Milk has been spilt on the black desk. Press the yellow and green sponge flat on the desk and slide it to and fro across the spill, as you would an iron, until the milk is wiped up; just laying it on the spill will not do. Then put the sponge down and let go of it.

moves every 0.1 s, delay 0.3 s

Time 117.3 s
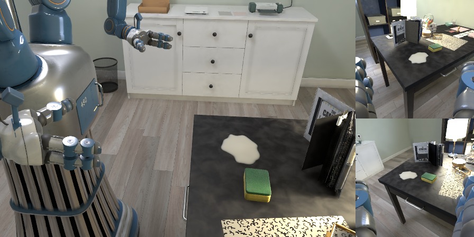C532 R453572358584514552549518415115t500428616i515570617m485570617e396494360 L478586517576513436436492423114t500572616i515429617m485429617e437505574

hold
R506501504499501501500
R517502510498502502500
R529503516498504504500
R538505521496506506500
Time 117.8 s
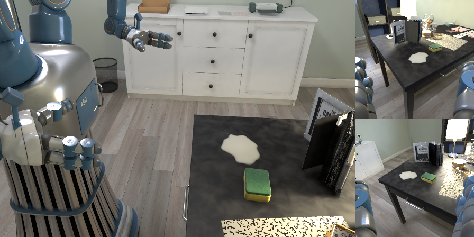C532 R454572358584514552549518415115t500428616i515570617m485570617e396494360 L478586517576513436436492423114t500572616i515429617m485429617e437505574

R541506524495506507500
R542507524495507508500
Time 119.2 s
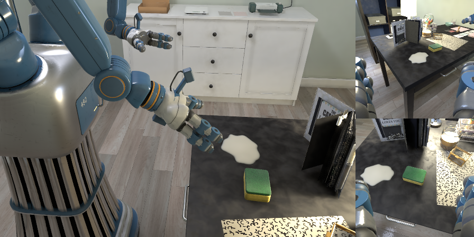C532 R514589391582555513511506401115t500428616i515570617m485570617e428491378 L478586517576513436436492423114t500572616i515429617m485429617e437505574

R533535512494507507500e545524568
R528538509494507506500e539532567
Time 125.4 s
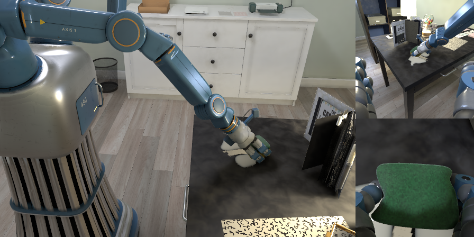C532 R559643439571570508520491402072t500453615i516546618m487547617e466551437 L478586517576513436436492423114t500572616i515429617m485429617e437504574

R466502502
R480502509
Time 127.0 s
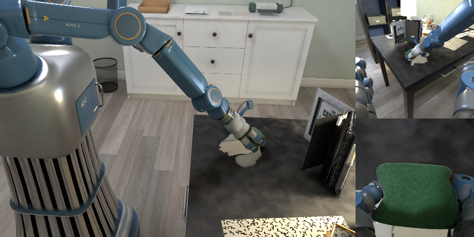C532 R558643451571570508520491402072t500453615i516546618m487547617e464551448 L478586517576513436436492423114t500572616i515429617m485429617e437504574

R466503502e484498531
R479502509e483505529
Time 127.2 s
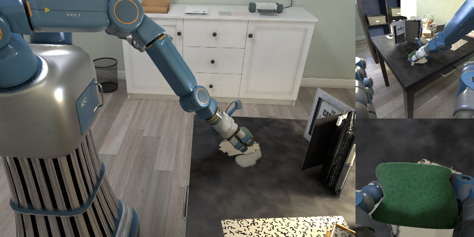C532 R548642450571570508519491402072t500453615i516546618m487547617e461547458 L477586517576513436436492423114t500572616i515429617m485429617e437505574

R497502513e490508516
R515503514e500508499
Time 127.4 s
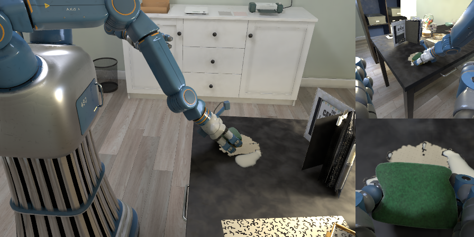C532 R539642450572570507519491402072t500453615i516546618m487547617e458544466 L478586517576513436436492423114t500572616i515429617m485429617e437505574

R532503511e511509481
R542503506e518511466
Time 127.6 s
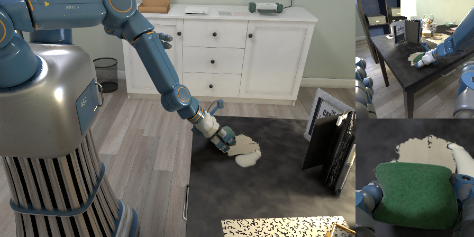C532 R536642452571570507519491402072t500453615i516546618m487547617e455545472 L477586517576513436436492423114t500572616i515429617m485429617e437505574

R546504504
R543504503
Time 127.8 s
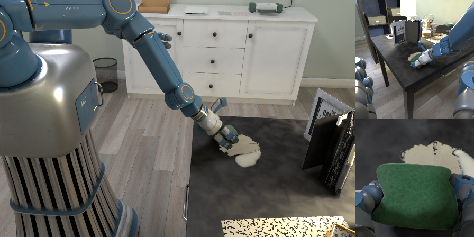C532 R541642455571570507519490402072t500453615i516546618m487547617e454546472 L477586517576513436436492423114t500572616i515429617m485429617e437504574

R533504501
R523502498
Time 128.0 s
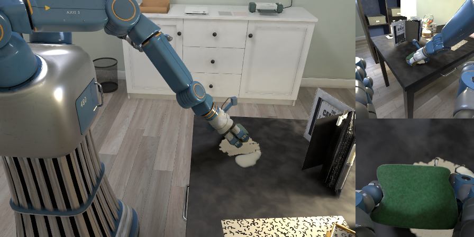C532 R550642457571570507519490402072t500453615i516546618m487547617e458548465 L477586517576513436436492423114t500572616i515429617m485429617e437505574

R512502496
R505502497
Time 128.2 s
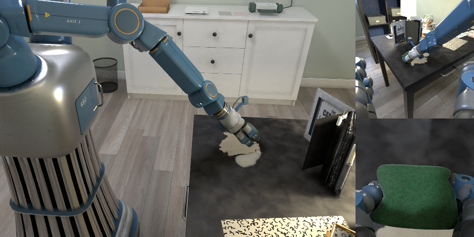C532 R559642458571570507519491402072t500452615i516546618m487547617e462552455 L477586517576513436436492423114t500572616i515429617m485429617e437505574

hold
hold
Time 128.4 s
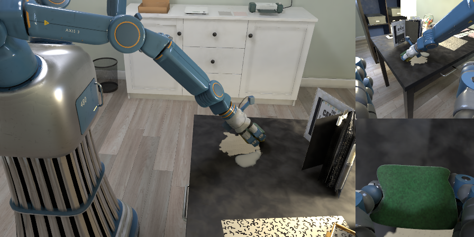C532 R562642458571570507519491402072t500452615i516546618m487546617e464556448 L477586517576513436436492423114t500572616i515429617m485429617e437505574

R500500500500500500500
hold
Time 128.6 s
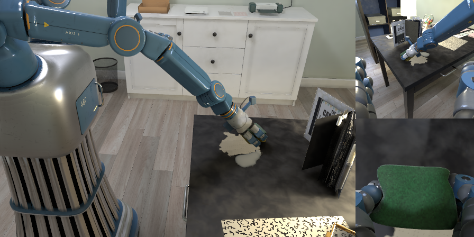C532 R563642458571570507519490402072t500452615i516546618m486546617e464557446 L477586517576513436436492423114t500572616i515429617m485429617e437505574

hold
hold
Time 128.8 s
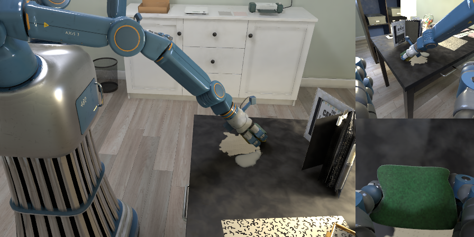C532 R563642458571570507519490402072t500452615i516546618m486546617e464557446 L477586517576513436436492423114t500572616i515429617m485429617e437505574

R500500500500500500500
hold
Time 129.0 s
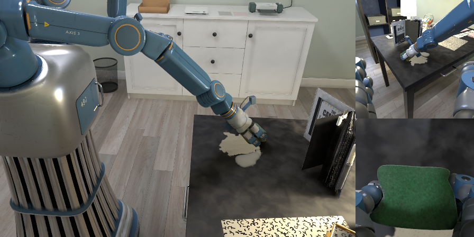C532 R563642458571570507520490402072t500452615i516546618m486547617e464556446 L478586517576513436436492423114t500572616i515429617m485429617e437505574

hold
hold
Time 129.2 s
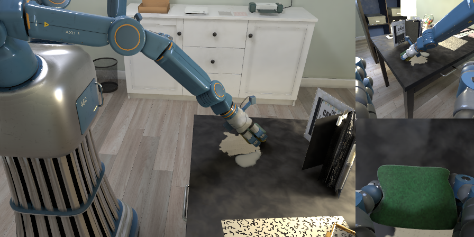C532 R563642458571570507520490402072t500452615i516546618m486547617e464556446 L478586517576513436436492423114t500572616i515429617m485429617e437505574

hold
Rt500499502i500500501m499500501
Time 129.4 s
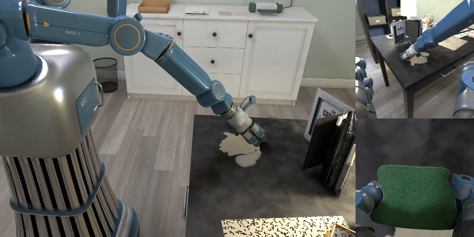C532 R563642458571570507520490402072t500452615i516546618m486547617e464556446 L478586517576513436436492423114t500572616i515429617m485429617e437505574

Rt500490502i500510501m499510501
Rt500483501i500518500m499515501
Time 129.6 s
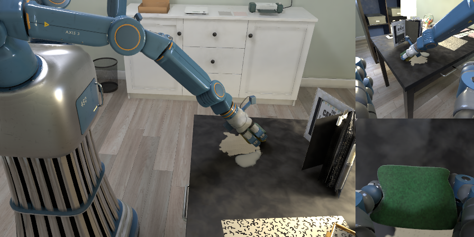C532 R563642458571570507520490402072t500452615i516546618m486547617e464556446 L478586517576513436436492423114t500572616i515429617m485429617e437505574

R500500500t500485499i500517499m499517499
Rt500486498i500513498m500515498
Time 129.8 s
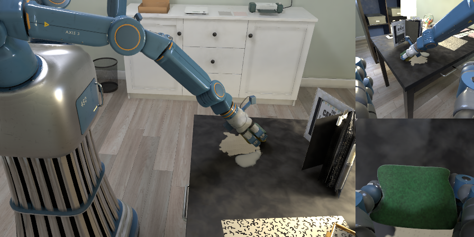C532 R563642458571570507520490402076t500450616i516548618m486548618e464556446 L478586517576513436436492423114t500572616i515429617m485429617e437505574

Rt500490498i500506499m500508499
Rt500496499m500502499
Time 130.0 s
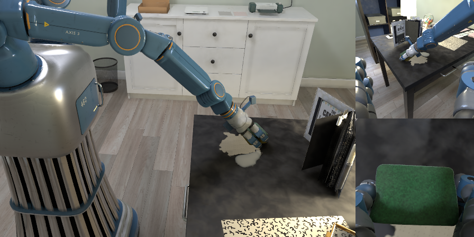C532 R563642458571570507520490402096t500440617i516559619m485558619e464556446 L478586517576513436436492423114t500572616i515429617m485429617e437505574

Rt500501500m500499500
R499498499501500500500i500499500
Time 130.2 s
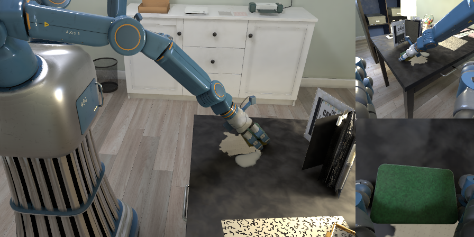C532 R563642458571570507520490402112t500432616i516566618m485566618e464556446 L478586517576513436436492423114t500572616i515429617m485429617e437505574

R498496498503501500500
R497495498t500501500
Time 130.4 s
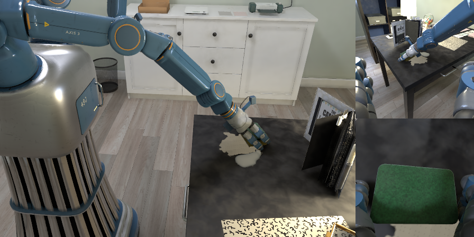C532 R563642458571570507520490402115t500430616i516567617m485567617e464556446 L478586517576513436436492423114t500572616i515429617m485429617e437505574

R497495499
R498496501
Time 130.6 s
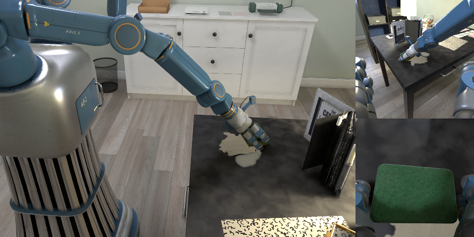C532 R563642458571570508519492402113t500431616i516567618m485567617e464556446 L478586517576513436436492423114t500572616i515429617m485429617e437505574

hold
hold
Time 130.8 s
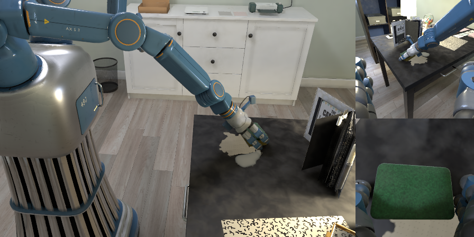C532 R562641457571570508519493402112t500432616i516566618m485567617e464554447 L478586517576513436436492423114t500572616i515429617m485429617e437505574

Rt500502500i500499500m500498500
Rt500507500i500493500m500493500
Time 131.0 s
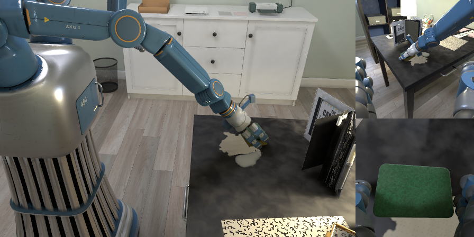C532 R562640458571570508519493402112t500432616i516566618m485567617e464552448 L478586517576513436436492423114t500572616i515429617m485429617e437505574

Rt500512500i500488500m500488500
Rt500512500i500489500m500488500
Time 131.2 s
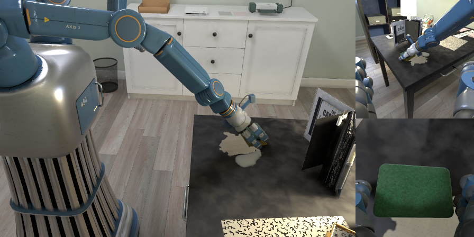C532 R562640458571570508519493402112t500432616i516566618m485566617e464552448 L478586517576513436436492423114t500572616i515429617m485429617e437505574

Rt500511500i500489500m500489500
Rt500503500i499500500m500499500
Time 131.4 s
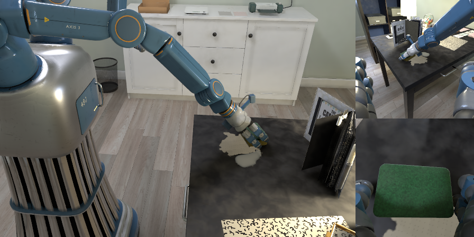C532 R562640458571570508519493402103t500436616i516562618m485562618e464552448 L478586517576513436436492423114t500572616i515429617m485429617e437505574

Rt500505500i500497500m500496500
Rt500509500i500494500m500492500
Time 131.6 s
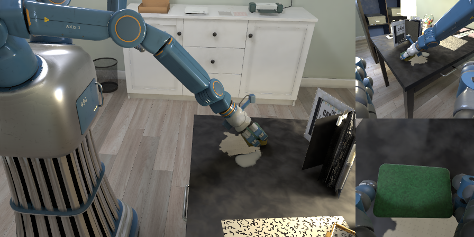C532 R562640458571570508519493402090t500443616i516555618m485556617e464552448 L478586517576513436436492423114t500572616i515429617m485429617e437505574

Rt500511500i500491500m500490500
R500502500499500500500t500510500i500492500m500490500
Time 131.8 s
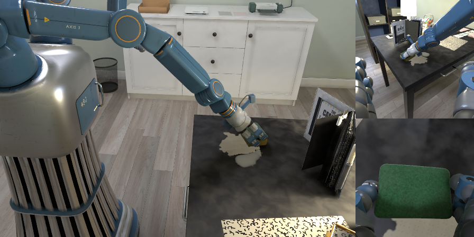C532 R562640458571570508519493402087t500445616i515553618m485555617e464552448 L478586517576513436436492423114t500572616i515429617m485429617e437505574

R500505500498500500500t500510500i500492500m500489500
R499505500498500500500t500510499i500492499m500489500
